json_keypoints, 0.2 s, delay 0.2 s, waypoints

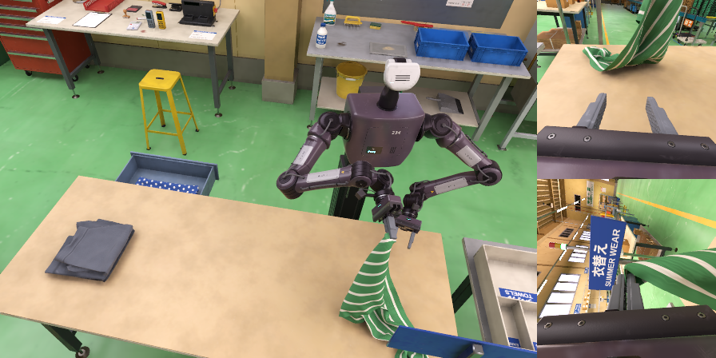R 605 -90 1270, 98 -2 -19, -19 -26 -95, 2. L 395 95 917, 86 -40 -31, -42 -91 0, 57. Base. Camera 1268 -504 2217, -70 2 -72, 2 100 1
{"right": {"points": [487.1, -88.0, 1292.6, 606.9, -87.3, 1280.1, 602.8, -92.9, 1259.3]}, "left": {"points": [291.7, 143.3, 954.1, 379.1, 60.6, 917.0, 411.4, 130.2, 917.3]}, "base": [0.0, 0.0, 0.000]}

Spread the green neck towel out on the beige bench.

{"right": {"points": [482.9, -100.9, 1330.9, 603.0, -96.0, 1339.4, 602.9, -103.9, 1321.0]}, "left": {"points": [291.2, 144.1, 953.9, 378.6, 61.4, 916.7, 410.9, 130.9, 917.0]}, "base": [0.1, 0.3, 0.000]}
